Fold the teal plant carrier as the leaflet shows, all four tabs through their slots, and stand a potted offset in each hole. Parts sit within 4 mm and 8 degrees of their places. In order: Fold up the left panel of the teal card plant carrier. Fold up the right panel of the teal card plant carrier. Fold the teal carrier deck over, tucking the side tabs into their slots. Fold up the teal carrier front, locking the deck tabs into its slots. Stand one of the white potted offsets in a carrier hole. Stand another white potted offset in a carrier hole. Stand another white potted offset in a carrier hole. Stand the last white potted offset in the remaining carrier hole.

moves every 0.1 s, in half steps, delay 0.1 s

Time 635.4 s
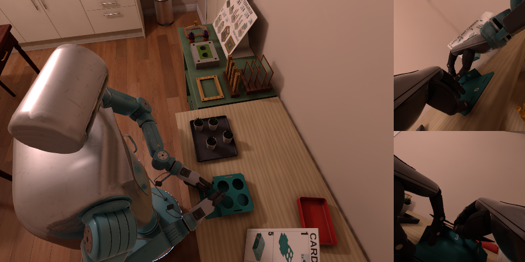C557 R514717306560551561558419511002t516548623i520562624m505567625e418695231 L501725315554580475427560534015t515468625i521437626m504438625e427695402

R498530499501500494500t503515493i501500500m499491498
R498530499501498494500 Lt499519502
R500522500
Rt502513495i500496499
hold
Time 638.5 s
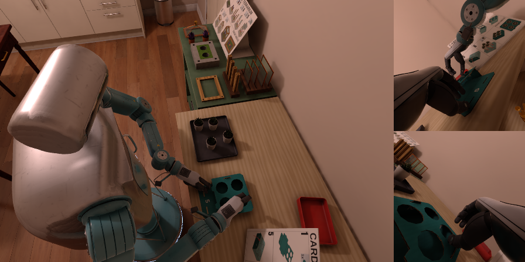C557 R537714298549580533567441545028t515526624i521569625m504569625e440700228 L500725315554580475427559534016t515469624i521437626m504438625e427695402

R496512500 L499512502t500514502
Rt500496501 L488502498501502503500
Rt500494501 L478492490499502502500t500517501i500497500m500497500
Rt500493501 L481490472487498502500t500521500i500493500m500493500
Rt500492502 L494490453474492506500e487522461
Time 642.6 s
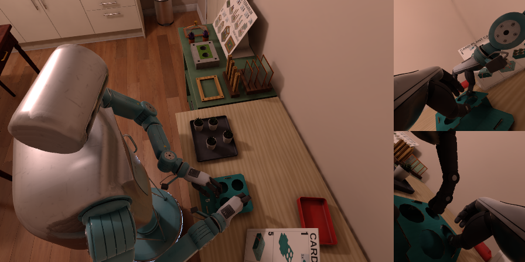C557 R537714298550580534566440545030t515525625i521569625m504569625e440700228 L507710305551575458423562516029t515475624i521431626m504431625e434695395

L448558490e449526493
Rt500482501 L467562493e461520492
L486550497
L498532499
L511514501
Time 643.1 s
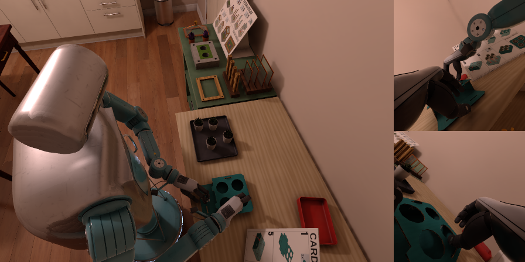C557 R537714298550580534566440545030t515524625i521569625m504569625e440700228 L498724303551575458423562516029t515475624i521431626m504431625e422701393

L517504502
L520500504
L519496503t499502500
L515488501
Rt500483500 L512478502
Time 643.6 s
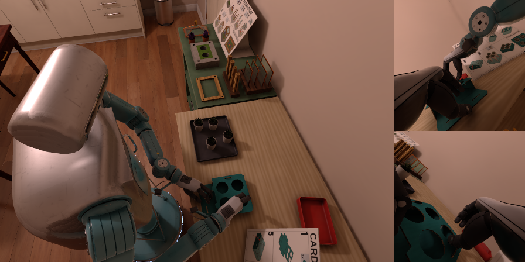C557 R537714298550580534566440545030t515525625i521569625m504569625e440700228 L501723304551575458423561516033t517479625i521431626m504431625e425700393

L512468502t497497500
L516462504
L523460503t497494499e531480510
L531462506t496492499
L537466507t496491499
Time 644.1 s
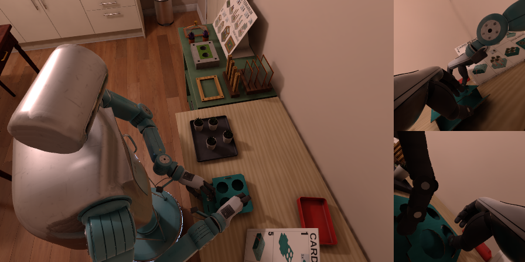C557 R537714298550580534566440545031t515524624i521569625m504569625e440700228 L505714304551575457423561516035t517481625i521431626m504431625e431696395

L542472507t496490498
L542482507t496491498
Rt501485502 L536490506
L527494505500500500500
Rt501486502 L522494505t498499500
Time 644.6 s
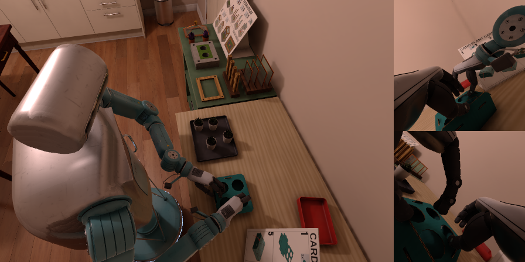C557 R536714298550580534566440545030t515524624i521569625m504569625e440700228 L513710306551575458423561516026t514472624i521431626m504431625e437693395

L517498502t499499500
L511500501t500499500
L506502501t500499500
L506502501
Rt501486501
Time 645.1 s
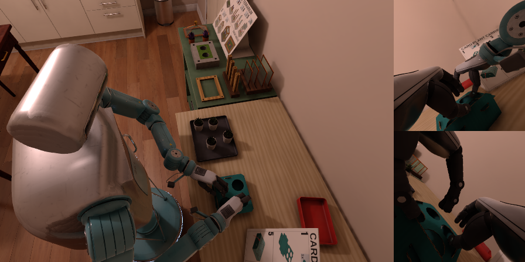C557 R536714298550580534566440545030t515524624i521569625m504569625e440700228 L515709306551575458423561516029t515475624i521431626m504431625e438692395

hold
hold
R496514500499504502500 L489496499
R493510501499508502500 L475490496500502500500t499498499
R493494501 L471478495e500496512
R494472499 L475468496500502500500t501502500e507490513
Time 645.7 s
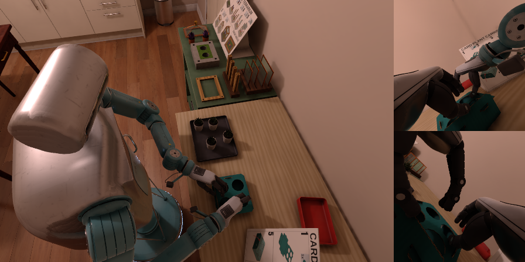C557 R536714298550580532567440544030t515525624i521569625m504569625e438701231 L513708306550575457423561516028t514474624i521431626m504431625e437692396

R499446497t501490501 L481458497e510488510
R500426504501500503500t500498500i500506500m500505500 L480456503501502498500e508488514
R501420532509498512500t499500499i500511500m500511500 L474464538500506496500e489484549
R501420562520498522500t499496499i500515500m500515500 L470476577500510491500e464476587
R501422578525498530500t499496499 L467482598501512489500e445466605
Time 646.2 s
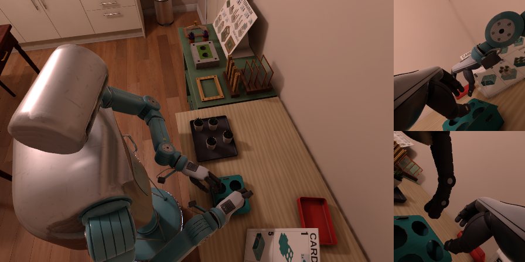C557 R535698302545582535571443541050t515512625i521577625m504577625e447704237 L506698310551574456425563519029t515475624i521431626m504431625e436688407

R500426580525496530500 L466480600501514489500e437460603
R496438578525496530500t500499500e586502567 L467480598500514488500e430454596
R491452575525496530500e576494548 L468482596500514488500
R486472572525496530500e553490531 L467482598501514489500
R479492568525496530500e525496525 L467482598501514489500
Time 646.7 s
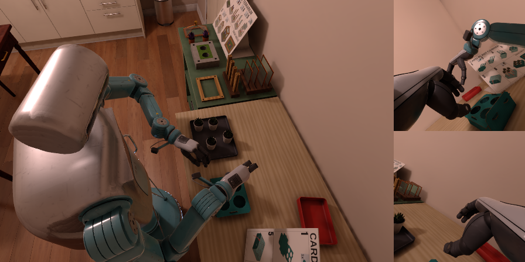C557 R533682323522581555584456532062t515508624i521585625m504585625e467705253 L498692336553569450435570528029t515475624i521431626m504431625e417676431

R469518565527496530500e499500511 L467482598500514488500
R461538563527496530500e481506497 L465484597500512488500
R456558560525496530500e466508488 L465484597501512489500
R452570558525496530500e459506482 L468482596501514489500
R451576557525498530500e452508488 L468482596501514489500
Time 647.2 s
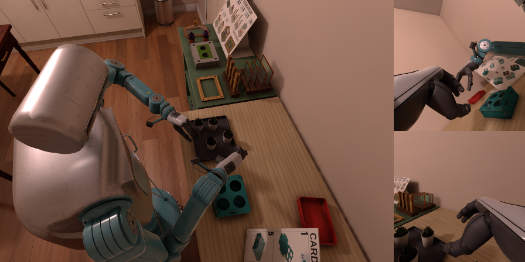C557 R525688339501571571592472527062t515508624i521585625m504585625e465706254 L489688359553565445445575535029t515475624i521431626m504431625e395668439

R452572554524498527500e464506487 L467484598500514488500
R470546534515498518500e482502490 L469482599500512488500
R489518512 L469482599500512488500e464460508
L470482597500512488500
L473482592500512488500
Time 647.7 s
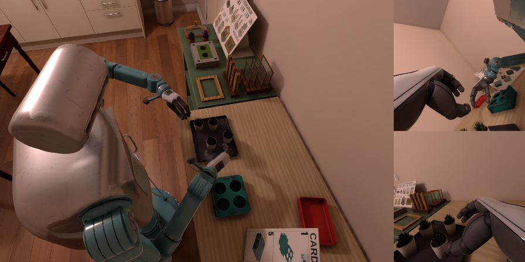C557 R515701350488557581596485525062t515508624i521585625m504585625e457707251 L480683384552560439457580542029t515475624i521431626m504431625e379661440

L484488559
L494496524
R501500498 L501500503500500500500
hold
hold
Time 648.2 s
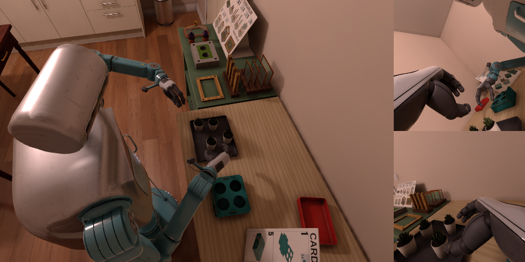C557 R515701350488557581596485525062t515508624i521585625m504585625e457707251 L476680397552558437464582545029t515475624i521431626m504431625e377655441

R494506540e519500519
R486512576e534500539
R484526584e535498540
R489540567e527496526
R492550544e518496512
